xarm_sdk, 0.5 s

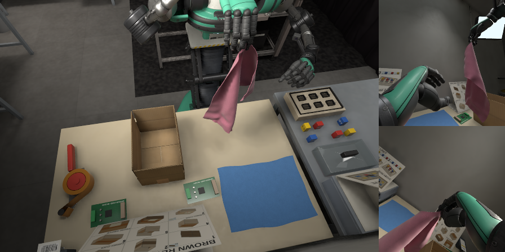R 538 -95 1354, 37 3 -93, 92 8 38, 0, tips 14 58 117, 23 55 125, 4 54 125, -12 49 122, -28 51 110. L 474 148 1117, 38 -86 -35, -66 1 -75, 37, tips 15 -21 124, 21 -73 125, 4 -72 125, -13 -74 122, -27 -75 109. Base. Camera 964 -307 1711, -50 9 -86, 17 99 0
right.set_servo_cartesian([537.6, -95.1, 1354.1, 157.9, 0.2, 94.8])
right.set_gripper_position(0)
right.move_thumb(14.2, 58.0, 116.7)
right.move_index(22.8, 54.9, 125.3)
right.move_middle(3.6, 53.8, 125.3)
right.move_ring(-12.2, 49.0, 121.8)
right.move_little(-27.8, 50.9, 109.6)
left.set_servo_cartesian([474.3, 148.2, 1117.1, -115.0, -34.5, -141.5])
left.set_gripper_position(328)
left.move_thumb(15.2, -20.7, 124.4)
left.move_index(21.1, -72.9, 125.5)
left.move_middle(4.1, -72.5, 125.2)
left.move_ring(-12.7, -73.6, 121.6)
left.move_little(-27.5, -75.5, 109.3)
base.move(0.0, 0.0, 0.0)

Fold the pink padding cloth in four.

right.set_servo_cartesian([537.6, -95.1, 1354.2, 157.9, 0.2, 94.8])
right.move_thumb(19.3, 75.4, 104.9)
right.move_index(19.4, 33.4, 115.0)
right.move_middle(4.9, 43.5, 119.5)
right.move_ring(-12.2, 48.9, 121.8)
right.move_little(-27.6, 51.6, 109.6)
left.set_gripper_position(325)
left.move_thumb(15.3, -20.4, 124.6)
left.move_index(21.0, -73.1, 125.5)
left.move_middle(4.0, -73.0, 125.2)
left.move_ring(-12.7, -73.7, 121.6)
left.move_little(-27.6, -75.9, 109.3)
base.move(-0.1, 0.2, 0.0)
